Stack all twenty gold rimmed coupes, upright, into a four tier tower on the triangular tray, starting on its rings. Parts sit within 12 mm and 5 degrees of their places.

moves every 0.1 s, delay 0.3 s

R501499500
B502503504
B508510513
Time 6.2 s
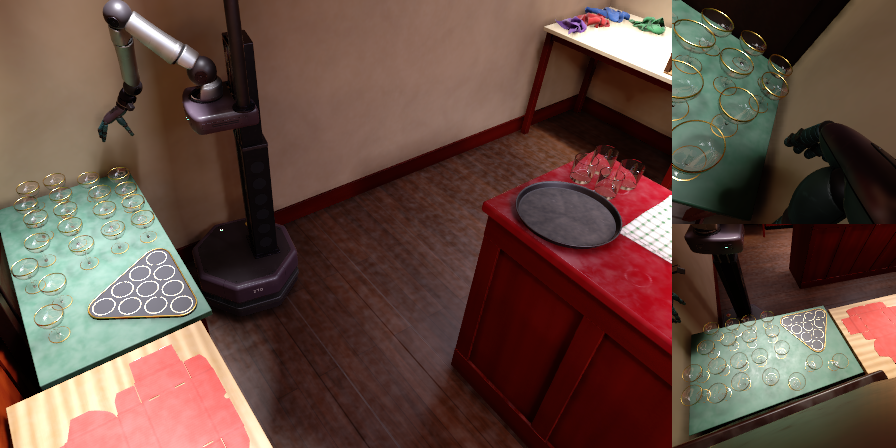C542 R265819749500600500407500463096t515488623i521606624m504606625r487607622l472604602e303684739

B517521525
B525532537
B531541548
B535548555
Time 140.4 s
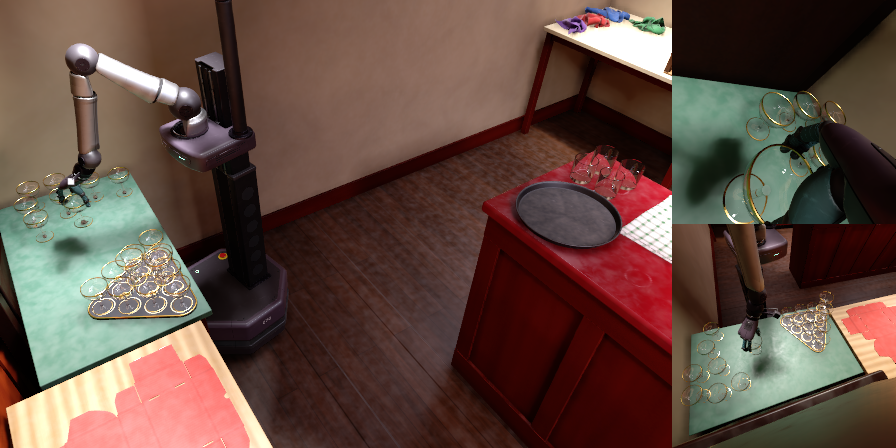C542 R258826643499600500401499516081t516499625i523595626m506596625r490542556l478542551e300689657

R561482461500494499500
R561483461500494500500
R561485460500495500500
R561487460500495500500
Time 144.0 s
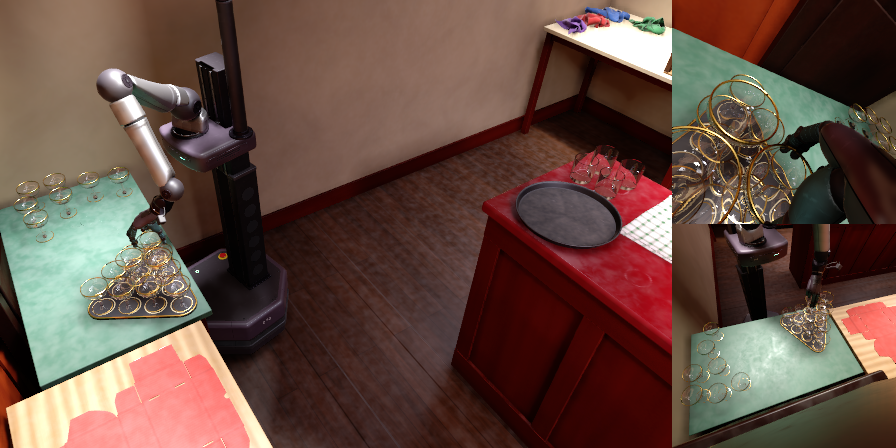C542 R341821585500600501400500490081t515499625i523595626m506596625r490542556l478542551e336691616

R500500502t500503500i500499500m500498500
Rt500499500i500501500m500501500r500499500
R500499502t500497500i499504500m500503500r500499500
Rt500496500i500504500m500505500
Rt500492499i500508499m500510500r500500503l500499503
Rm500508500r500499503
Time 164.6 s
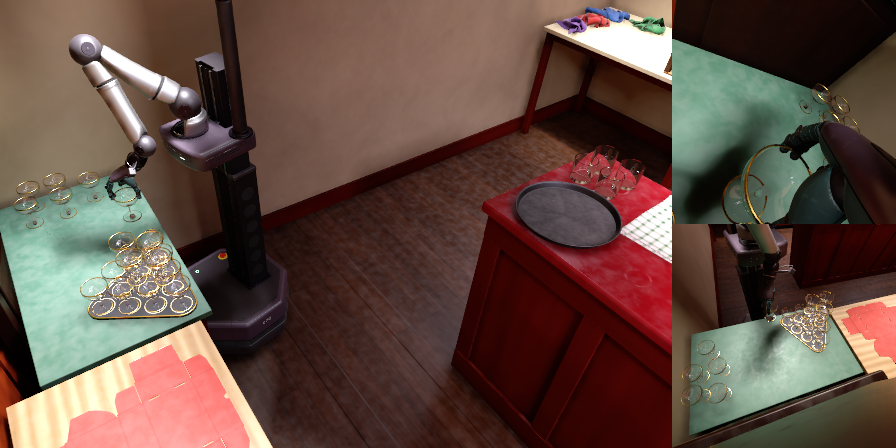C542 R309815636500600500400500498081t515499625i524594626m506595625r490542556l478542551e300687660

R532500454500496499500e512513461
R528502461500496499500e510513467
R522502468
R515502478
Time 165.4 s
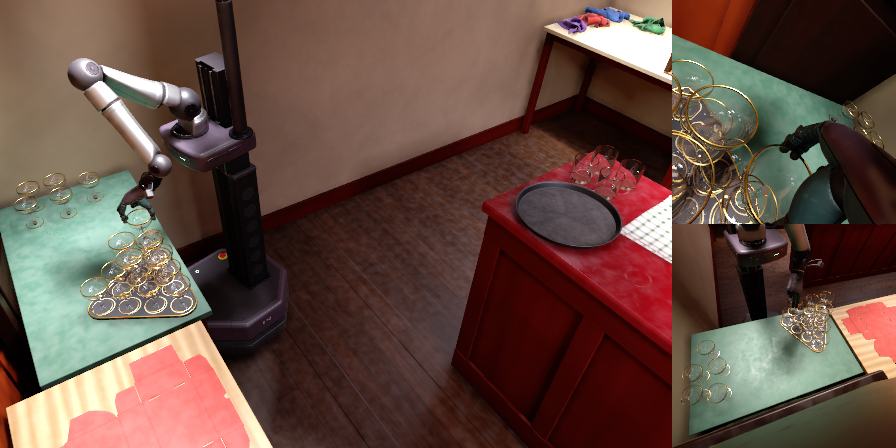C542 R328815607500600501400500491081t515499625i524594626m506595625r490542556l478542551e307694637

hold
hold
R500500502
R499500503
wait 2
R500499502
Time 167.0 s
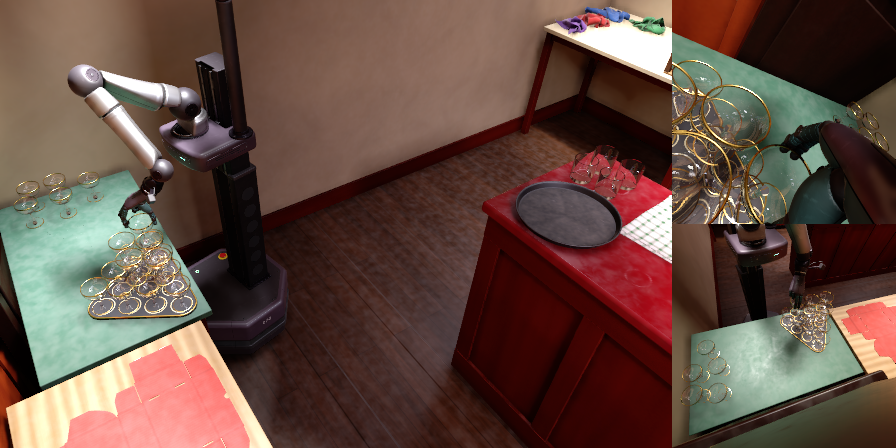C542 R328818605500600500400500491081t515499625i524594626m506595625r490542556l478542551e307698633

hold
hold
Rt501509501i499495501m500496500r500501500
R500500501t500503500i500498500m500499500
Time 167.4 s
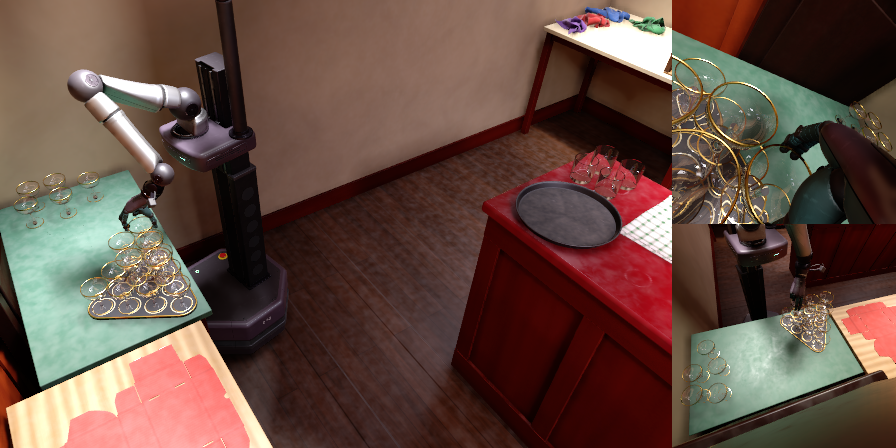C542 R328820605499600500400499491082t515498624i524595625m506595625r490543556l478542551e306700632

Rt500499500i500501500m500501500r500499500
Rt500497500i500503500m500503500r500499500
Rt500495500i500505500m500505500
Rt500491499i500509499m500510500r500499504l500499503
hold
Ri500504499r500499507l501498506
Rl500499503
Rr500500504l500500502
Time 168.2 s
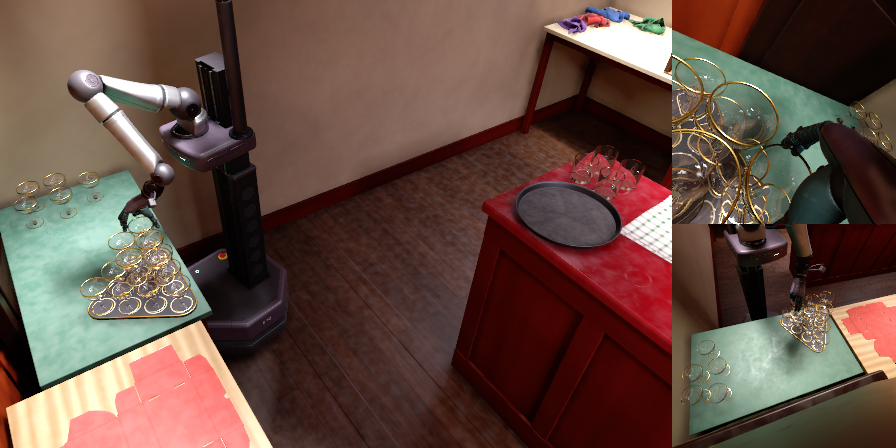C542 R328820604499600500400499491096t515489623i524605625m506605626r490541559l478541553e306700632

Rl500500502
Rr500500502l501499503
hold
hold
hold
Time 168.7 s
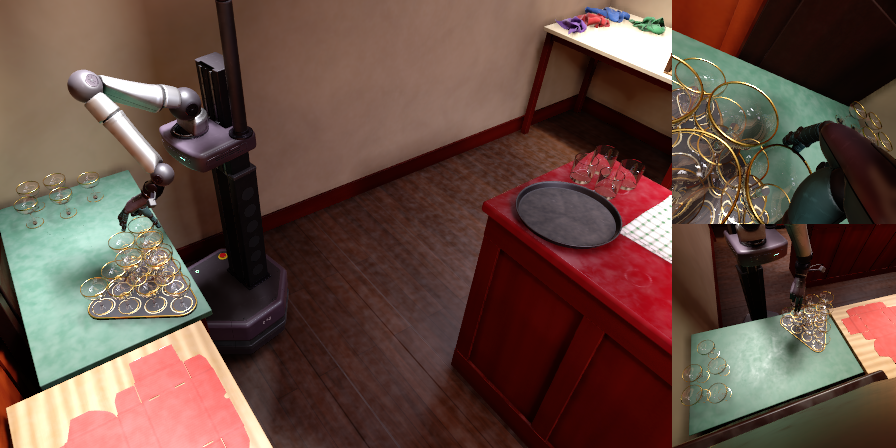C542 R328820604499600500400499491096t515488623i524606624m506606625r490541565l478539558e306700632

hold
R500494502
R499487504
R495476509500499500500
R489468516500498500500e500466536
R478469523500496500500
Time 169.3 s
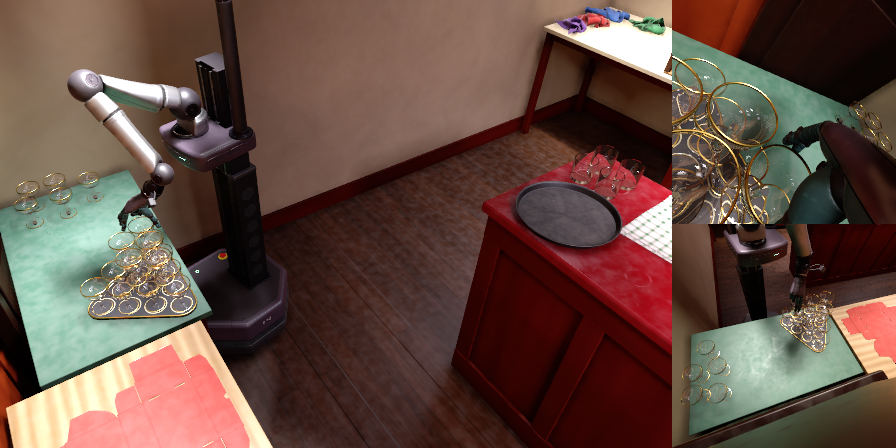C542 R328819605499600500400499491096t515488623i524606624m506606625r490540566l479539559e307698633

R468477530500496500500
R458489534500495500500
R451498537500496500500e491482555
R446505539500495500500e488490555
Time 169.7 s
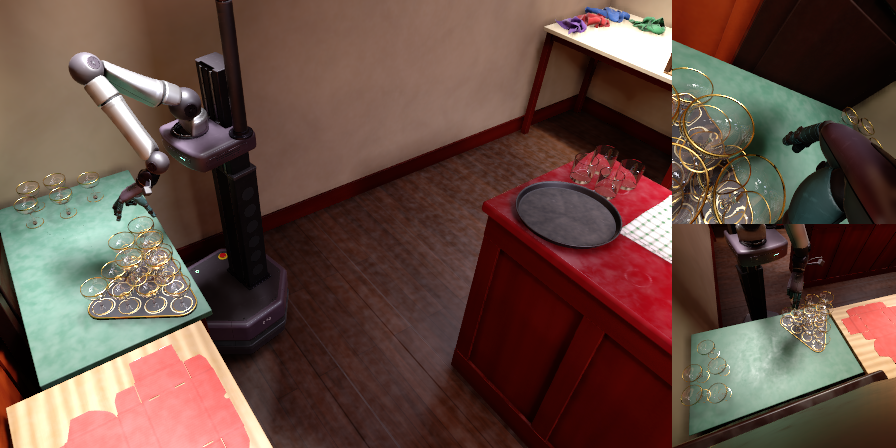C542 R322810611499600500401499487096t515488623i524606624m506606625r490540566l479539559e306687646

R443510542500496500500e486496555
R442514543500495500500
R442517543500496500500
R442518543500495500500
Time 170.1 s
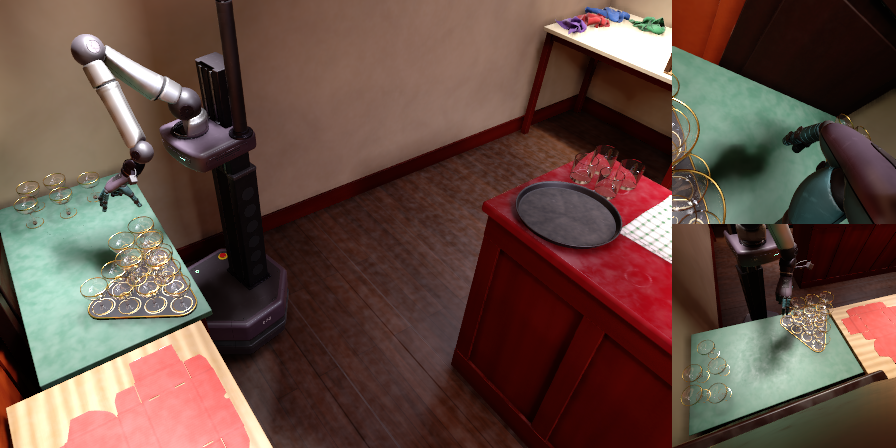C542 R305810622500600500402500482096t515488623i524606624m506606625r490540566l479539559e303683664

R442518543499496500500e488511549
R442518544499496500500e489513550
R442518544500496500500e491515548
R443517544500495500500
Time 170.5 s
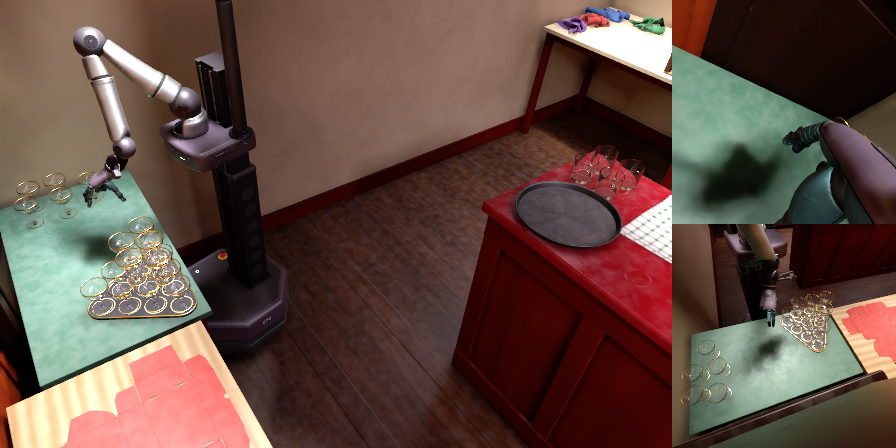C542 R285816636500600500403500477096t515488623i524606624m506606625r490540566l479539559e299684679

R443516544500495501500
R443514544500495501500
R443514544500496501500
R443513543500496500500
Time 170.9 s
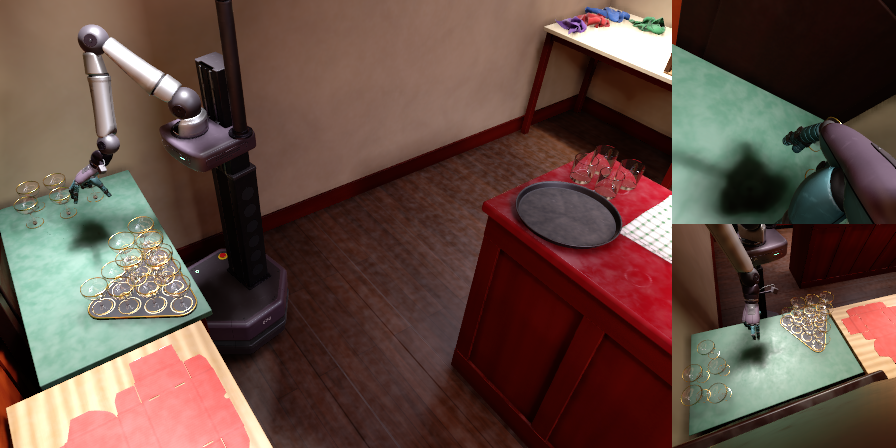C542 R266822650500600500404500472096t515488623i524606624m506606625r490540566l479539559e296689695

R444513543500496500500
R445513542500495500500
R446515542500495501500
R449517540500495501500
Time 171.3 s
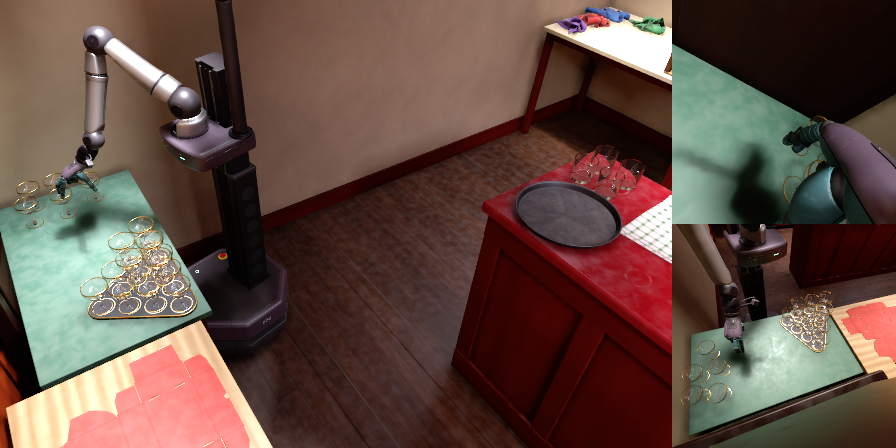C542 R247827664501600500406501467096t515488623i524606624m506606625r490540566l479539559e295695705

R452520538500496501500
R457524533500496501500
R463527529500496501500
R473526521
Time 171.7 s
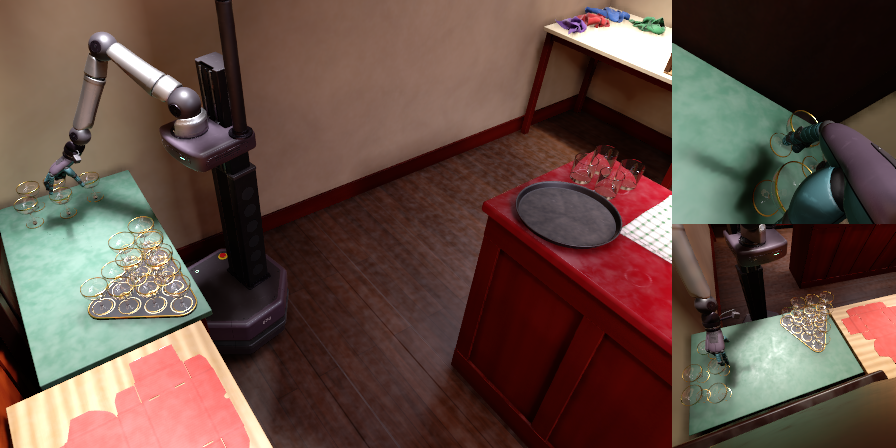C542 R229833677501600500408501462096t515488623i524606624m506606625r490540566l479539559e293706716

R482521514500498500500
R491513507
R497506503
hold
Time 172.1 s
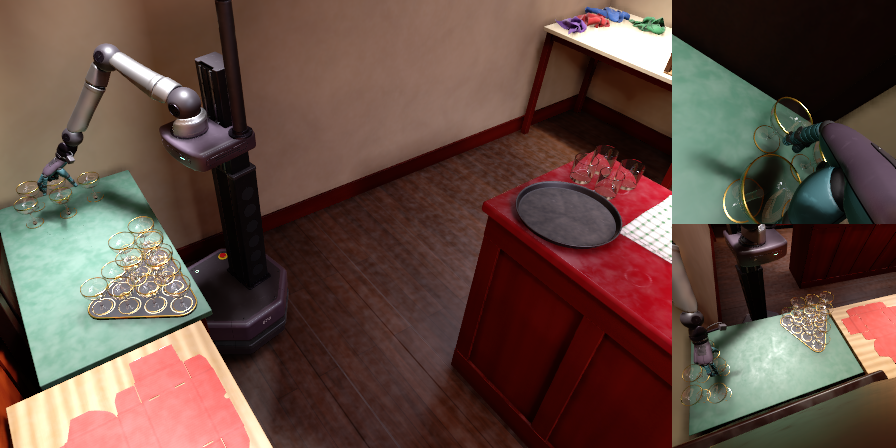C542 R218841685500600500409501458096t515488623i524606624m506606625r490540566l479539559e291719722

hold
hold
hold
hold
R502499499
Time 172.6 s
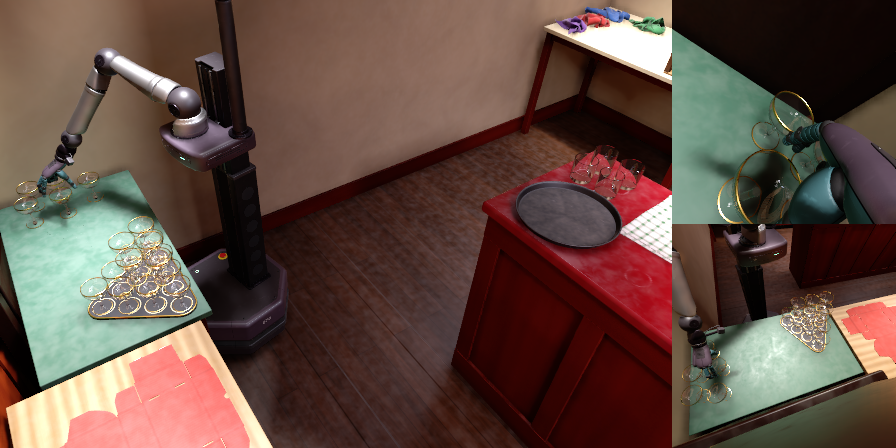C542 R217843686501600500409501458096t515488623i524606624m506606625r490540566l479539559e291722722

R502498498
hold
hold
hold
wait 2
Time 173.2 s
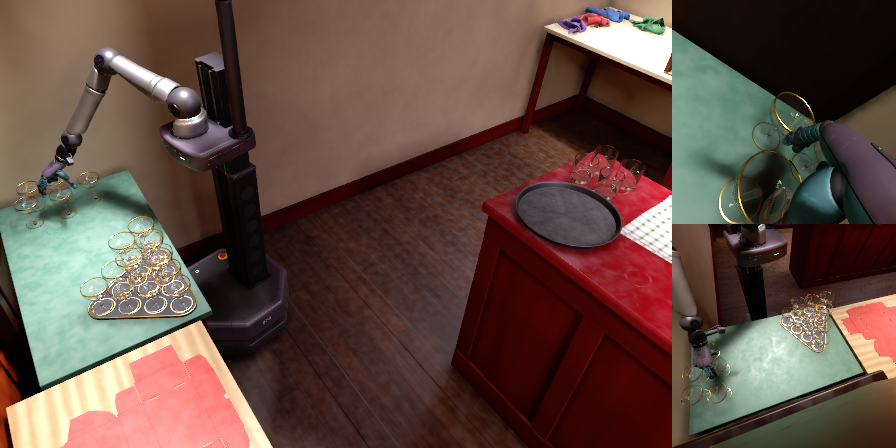C542 R218843685501600500409501458096t515488623i524606624m506606625r490540566l479539559e290721722

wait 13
R501511500499499501500t500508501i500494501m500495500
R501521500t500510501i500486501m500488500
R501522500i500491501m500488500
R500513500t500506500i500495500m500495500
R501505500t500503501i500499500
R501502500t500507501i499497500m500499500r500500499l500501500
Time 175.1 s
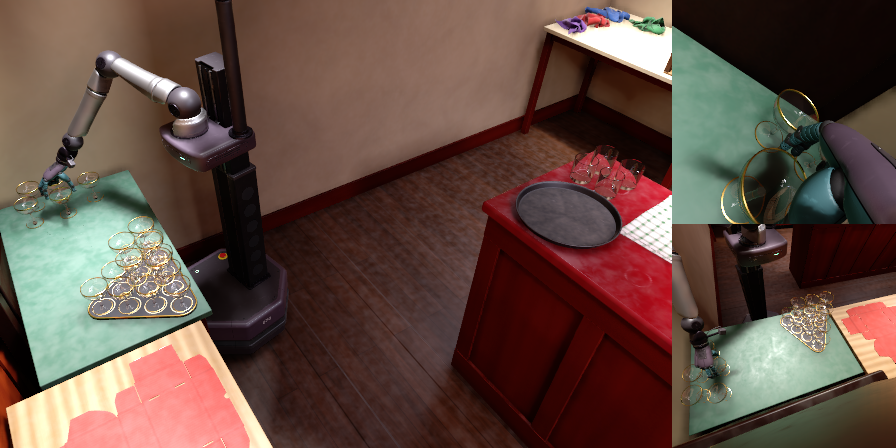C542 R217848685500600499410500457083t515497624i524595625m506596625r490540566l479539559e290727724

Rt500511502i499495501m500496500r500500497l500501498
Rt500513501i499493501m500494500l501500497
Rr500500497l501500497
Rr500500497l501500498
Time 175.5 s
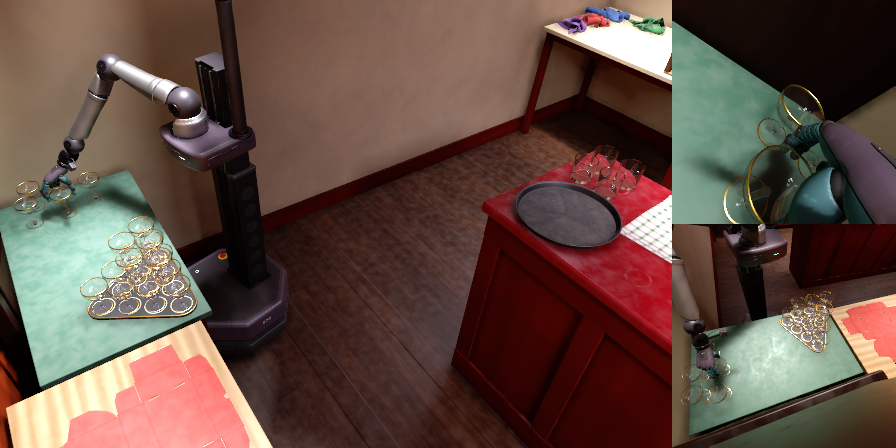C542 R217849685500600499410500457081t515499624i524595625m506595625r490540565l479539559e290728724

Rr500500497l500500498
Rr500500497l500500498
R502497499
R503492497500499500500r500501497l500501498
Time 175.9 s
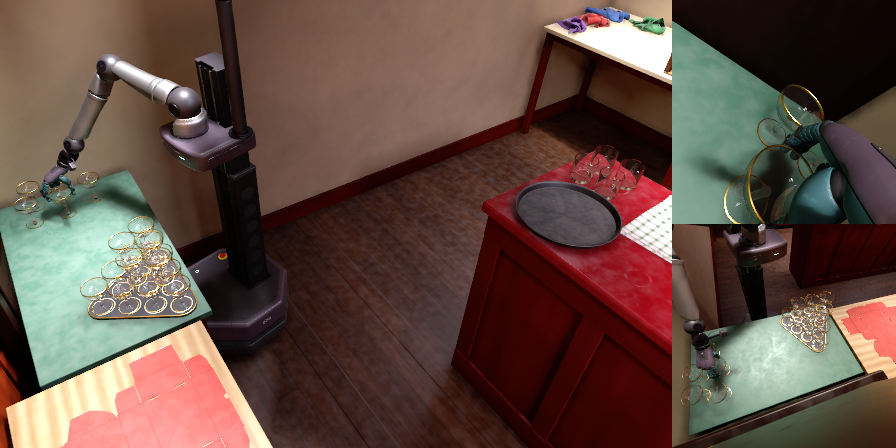C542 R217849685500600499410500457080t515499625i524594625m506595625r490540561l479539555e290728724

R506481491500496500500
R509468483500491500500
R515460472500487500500r499501498l500501499
R521458460500484500500
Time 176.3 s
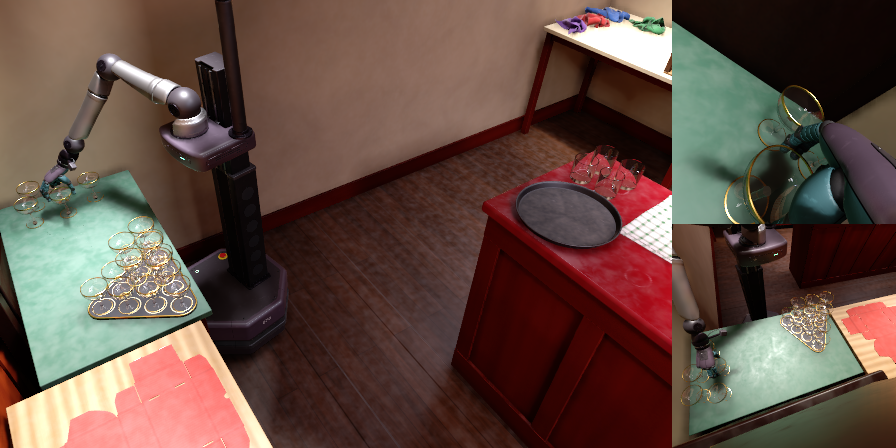C542 R218848684500600499410500456080t515500625i524594625m506595625r491541558l479540553e290726724

R528462449500482500500
R531467441500481500500i500493501r500502499l500501499
R534473438500480500500
R535478437500480500500
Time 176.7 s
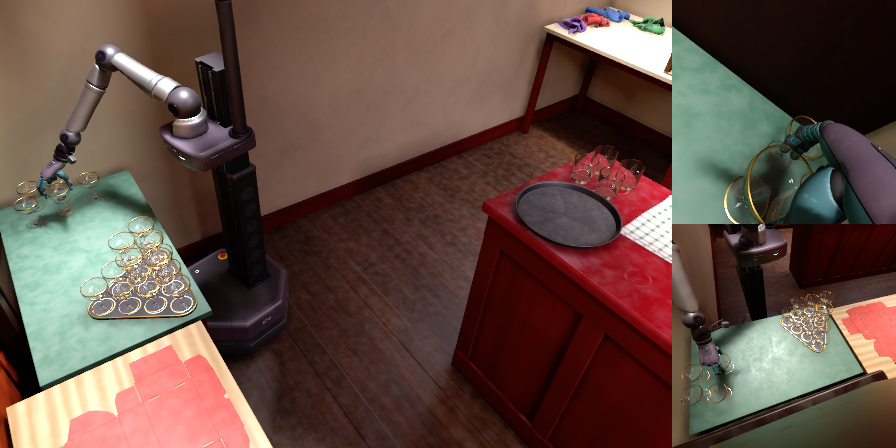C542 R223835673500600499418500442080t515500625i524594625m506595625r490542556l478541552e292716722

R536481436500480500500
R537483436500480500500
R538484436500480500500
R539486437500481500500
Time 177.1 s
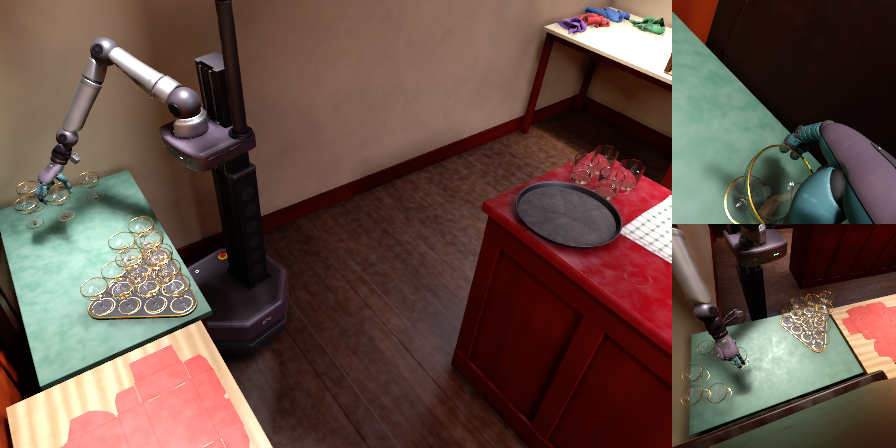C542 R234827653500600500434500425080t515500625i524594626m506595625r490543556l478542551e292708715

R540487438500481500500
R541487438500480500500
R541487438500480500500
R542488439500480500500
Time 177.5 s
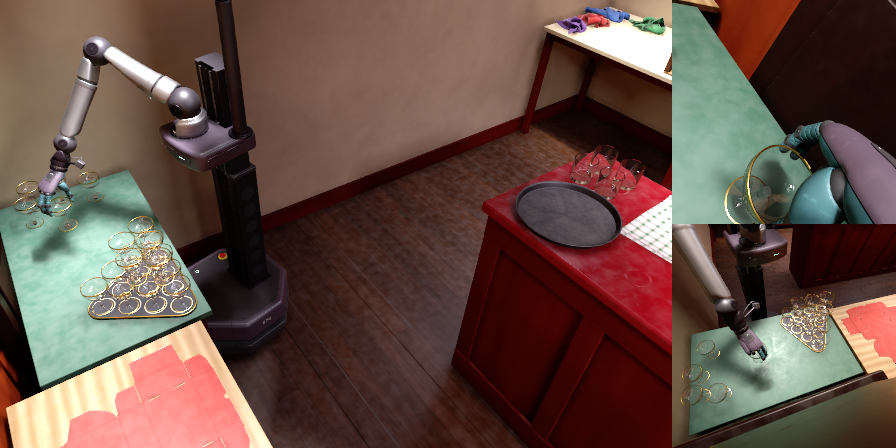C542 R245823634500600500449500414080t515500625i524594626m506595625r490543556l478542551e290705708

R543488440500481500500
R544488440499481500500
R545488440499480500500e499495457
R546489441500480500500e500496456
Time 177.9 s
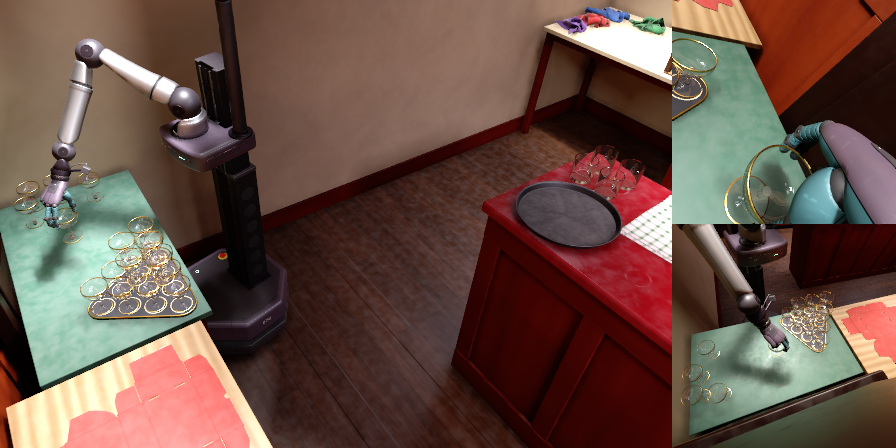C542 R260819611500600500473500404080t515500625i524594626m506595625r490543556l478542551e288701693

R546490442500480500500e502497454
R548491443500481500500e502500455
R548492444499481500500e503503455
R550493445500481500500e504505455
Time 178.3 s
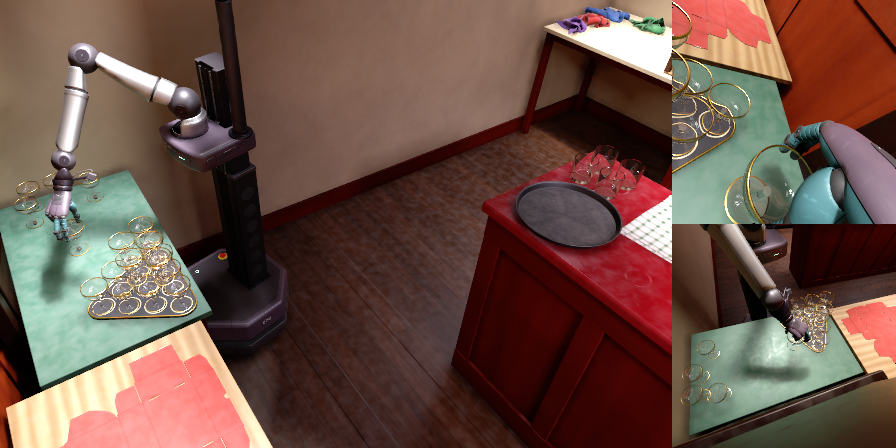C542 R275816592500600500495500400080t515500625i524594626m506595625r490543556l478542551e288700678

R550495448500480500500e505508456
R550498453500481500500
R545500462499483500500
R537502472499487500500
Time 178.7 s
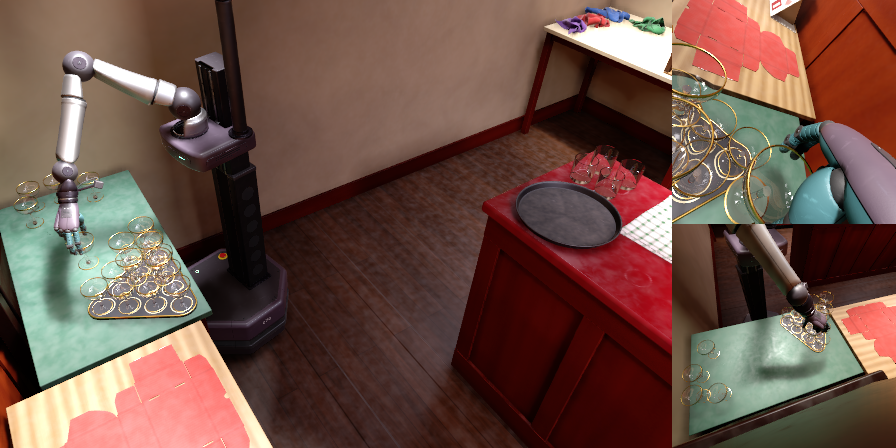C542 R291814573500600500517500401080t515500625i524594626m506595625r490543556l478542551e290701663

R525501483500491500500
R514501492
hold
hold
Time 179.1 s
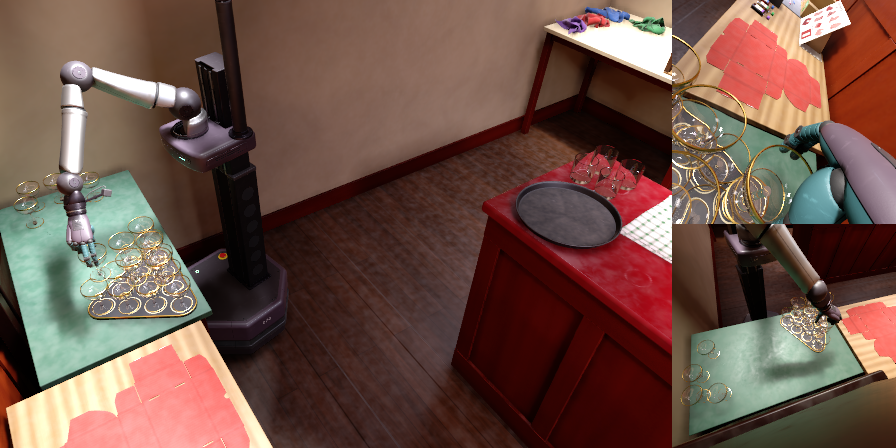C542 R304815562500600500533500406080t515500625i524594626m506595625r490543556l478542551e291704653

hold
hold
hold
R500499502
